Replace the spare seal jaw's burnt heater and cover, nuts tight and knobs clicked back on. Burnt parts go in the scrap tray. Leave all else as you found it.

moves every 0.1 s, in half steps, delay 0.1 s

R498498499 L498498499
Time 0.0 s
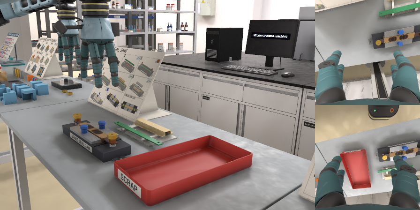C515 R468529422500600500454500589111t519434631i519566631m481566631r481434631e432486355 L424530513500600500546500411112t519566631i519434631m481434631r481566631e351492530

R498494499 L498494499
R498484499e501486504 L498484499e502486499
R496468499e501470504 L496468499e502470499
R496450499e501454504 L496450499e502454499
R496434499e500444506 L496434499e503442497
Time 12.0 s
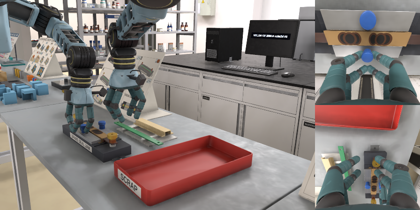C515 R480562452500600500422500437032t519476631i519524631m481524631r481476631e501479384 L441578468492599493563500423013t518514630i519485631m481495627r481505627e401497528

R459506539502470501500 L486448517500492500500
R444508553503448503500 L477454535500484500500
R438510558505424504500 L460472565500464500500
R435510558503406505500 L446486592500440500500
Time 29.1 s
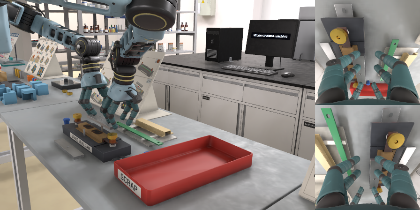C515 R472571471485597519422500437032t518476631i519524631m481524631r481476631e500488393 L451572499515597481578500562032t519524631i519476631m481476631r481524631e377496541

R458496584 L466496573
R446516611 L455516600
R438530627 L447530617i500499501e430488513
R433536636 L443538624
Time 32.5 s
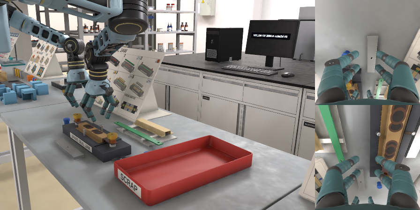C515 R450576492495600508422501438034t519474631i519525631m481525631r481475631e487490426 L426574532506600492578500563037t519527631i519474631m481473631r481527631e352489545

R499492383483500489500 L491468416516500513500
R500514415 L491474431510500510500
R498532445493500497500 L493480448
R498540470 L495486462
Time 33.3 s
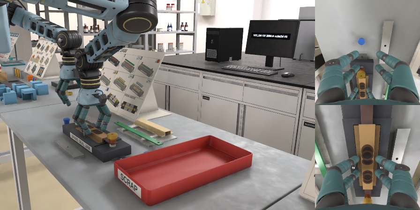C515 R450581476500600500422501437034t519474631i519525631m481525631r481475631e490490421 L424569518500600500578500563037t519527631i519474631m481473631r481527631e357488546

hold
R500502497500500500500
R500500497
hold
Rt500501500
Rt500506500i500495500m500495500r500505500
R500500497500502500500t500512500i500489500m500489500r500511500
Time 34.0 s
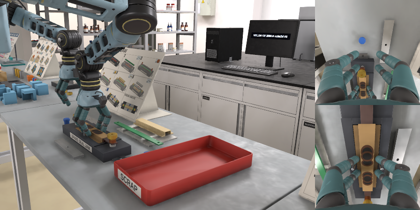C515 R450582476500600500422500437034t519474631i519525631m481525631r481475631e490491421 L424569517500600500578500563037t519527631i519474631m481473631r481527631e357488546

R503500497t500510500i500489500m500489500r500511500
Rt500502499i500499500m500499500r500503500
Rt500506497i500494497m500494497r500504498
Rt500505497i500492496m500491496r500508496
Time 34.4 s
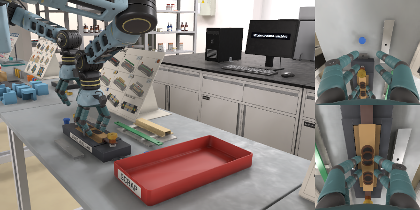C515 R451582476501600500422501438025t518480632i519521632m481522632r481480632e490491421 L424569517500600500578500563037t519527631i519474631m481473631r481527631e357488546

R500502497500502500500t500506497i500490496m500490496r500509496
R500500497t500507498i500489497m500489497r500510496
R500498497i500489496m500488496r500511496
R500492497t500508498i500487496m500487496r500513496
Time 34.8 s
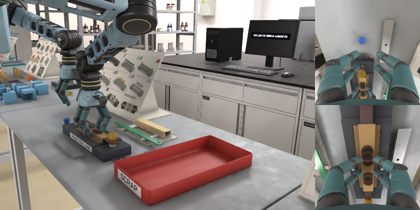C515 R451582476500600500421500438024t518480630i519521630m481521631r481480630e490491421 L424569517500600500578500563037t519527631i519474631m481473631r481527631e357488546

R500482497m500486496
R500464497
R501448496
R509440489500504500500
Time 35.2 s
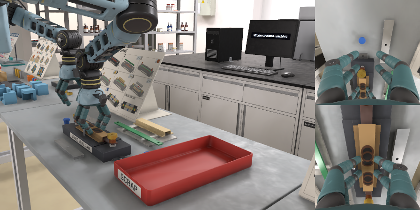C515 R451580476500600500421500438024t518480631i519520630m481521631r481480631e491490420 L424569517500600499578500563037t519527631i519474631m481473631r481527631e357488546

R520442478500510500500
R546456452500526500500e531464446
R571474431500546500500
R593490413499570502500
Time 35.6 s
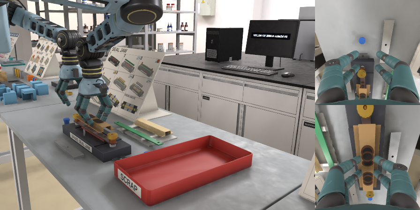C515 R455571472501600500417501444024t518480631i519520630m481521631r481480631e495484413 L424569517500600499578500563037t519527631i519474631m481473631r481527631e357488546

R604498407499588502500
R606502403499600502500
R602504405500606500500
R598504407498608499500e510494379
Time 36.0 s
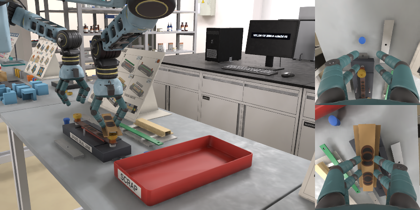C515 R470571459500600501401500486024t518480631i519520630m481521631r481480631e501483394 L424569517500600499578500563037t519527631i519474631m481473631r481527631e357488546

R595504407498610499500e501494388
R598504404498610499500e494492387
R600506398498608499500e486492383
R605508389500600500500 L498500499
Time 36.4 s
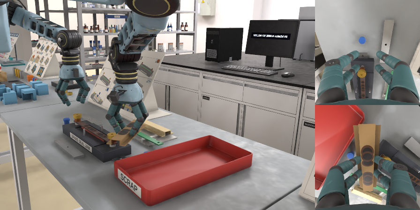C515 R483571447500600500406500535024t518480631i519520630m481521631r481480631e501482380 L424569517500600499578500563037t519527631i519474631m481473631r481527631e357488546

R605510387500590500500
R590514398500568500500
R570520420498546499500
R544524448
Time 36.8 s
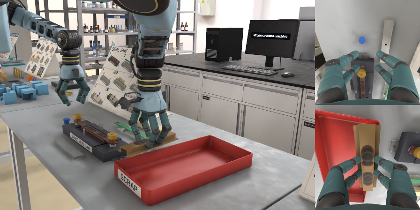C515 R499573431500600501434499575024t518480631i519520630m481520631r481480631e497482363 L424569517500600500578500563037t519527631i519474631m481473631r481527631e357488546

R523524472
R509518489
hold
hold
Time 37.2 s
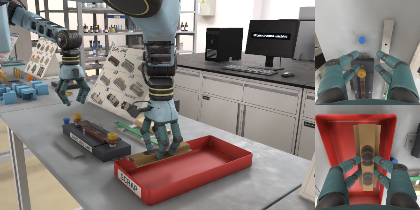C515 R505576424500600500443500582024t518480631i519520630m481520631r481480631e495482359 L424569517500600500578500563037t519527631i519474631m481473631r481527631e357488546

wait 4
R497498500
hold
R497496500r500514495
hold
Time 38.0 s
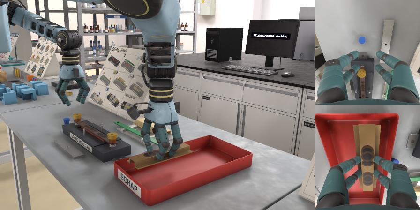C515 R505577424500600500442500582024t518480631i519520630m481520631r481480631e495483359 L424569517500600500578500563037t519527631i519474631m481473631r481527631e357488546

hold
R497498500
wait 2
R494510498500502500500
R491524495
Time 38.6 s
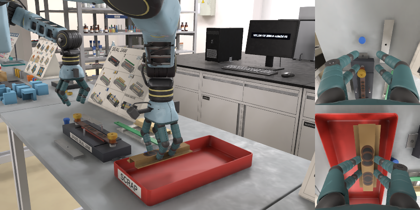C515 R505577424500600500442500582024t518480631i519520630m481521631r481480631e495483359 L424569517500600500578500563037t519527631i519474631m481473631r481527631e357488546

R487540494
R487550494
R490550497
R494542498e506512521
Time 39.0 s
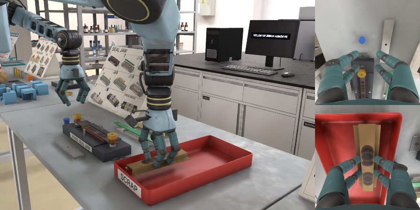C515 R503583424500600500443500582024t518480631i519520630m481521631r481480631e496484360 L424569517500600500578500563037t519527631i519474631m481473631r481527631e357488546

R497532497e505510517
R498520499e504504514
R498512499
hold
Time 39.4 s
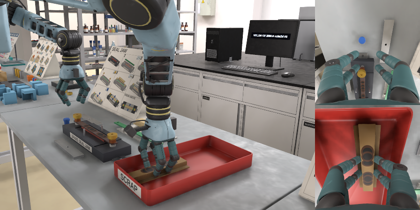C515 R503588424500600500443500582024t518480631i519520630m481521631r481480631e496486363 L424569517500600500578500563037t519527631i519474631m481473631r481527631e357488546

hold
hold
Rt500505498i500491497m500490496r500511496 L502498488500512500500
R497500500500498500500t500502500i500497499m500497499r500504499 L504498480500528500500
Rt500499500i500501500m500501500r500499500 L504498467500558500500
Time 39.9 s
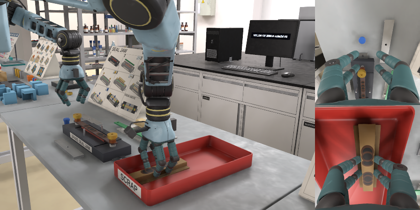C515 R503588424500600500443500582024t518480630i519520630m481521631r481480631e497486363 L424569516500600500579500561037t519527631i519474631m481473631r481527631e358488546

R498498499t500497500i500503500m500503500r500497500 L500498462500590500500
R498490499t500495500i500504500m500504500r500496500 L496496461500622500500
R498476499 L491496464500646500500e516488503
R497450500r500497500 L488496470500658500500e516482503
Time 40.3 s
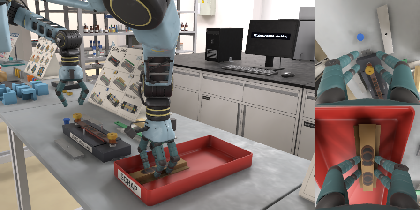C515 R503588424500600500443500582030t518477631i519523631m481523631r481478631e497486363 L425568512500600500596501528037t519527631i519474631m481473631r481527631e361488546

R497428500500498500500i500502500m500502500 L488496477500664500500e513480503
R492410504t500499500r500498500 L489498486500666500500e510478503
R486404511500496500500 L489498491500668500500
R472416529500494500500 L493498497500668500500
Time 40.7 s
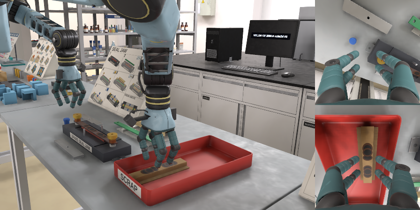C515 R503578424500600500442500581035t518474631i519526631m481526631r481474631e495482358 L423568508500600500579501438037t519527631i519474631m481473631r481527631e363485546

R455436546500492500500 L497498500500668500500
R433460570499488502500 L505498504499668502500
R415478589499486502500e531496589 L510498503499670502500e520478501
R401488603499486502500 L517498501499670502500e530478498
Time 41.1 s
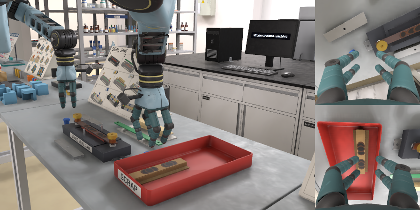C515 R496568431500600500438500579036t518474631i519526631m481526631r481474631e497481364 L423568508500600501502501400037t519527631i519474631m481473631r481527631e364483546

R395494608500486500500 L521498499500670500500e532476498
R399500603500488500500 L528500494500668500500
R407504592502490501500 L532500490500668500500
R427516572502492501500 L535506482500664500500
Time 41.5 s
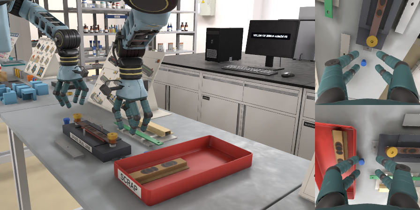C515 R481568447501600499433501574036t518474631i519526631m481526631r481474631e501482382 L427568508500600500424500435037t519527631i519474631m481473631r481527631e370480546

R447526550 L535512479500658500500
R469538529 L529526480500634500500
R484542513 L523536485500604500500
R492538504 L513540490500566500500
